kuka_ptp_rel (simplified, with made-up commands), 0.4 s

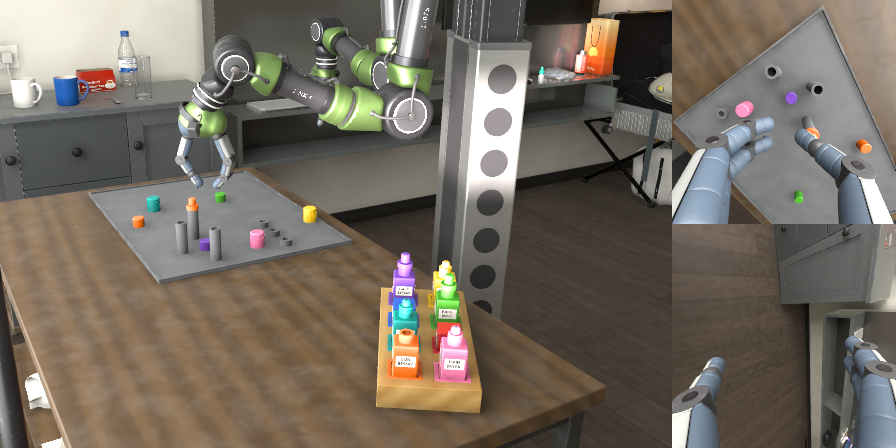R joints 66 -17 125 0 -109 0, 225 -540 120, 26 -58 -77, 31 -71 63, 126, tips 0 -75 146, 12 74 147, -12 74 147. L joints 9 0 114 14 -80 157, 498 266 142, -6 2 -100, 96 -26 -6, 23, tips 0 20 145, 12 -19 147, -12 -19 146. Torso joints 677. Base. Camera 430 1627 574, -12 -92 -36, -99 12 2

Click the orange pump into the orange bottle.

R: PTP_REL {A1 0.15, A2 -0.06, A3 0.08, A4 0.04, A5 0.01, A6 -0.14}
L: PTP_REL {A1 -3.79, A2 1.88, A3 -5.93, A4 -0.64, A5 4.43, A6 -0.02}
L: GRIP(22.5)
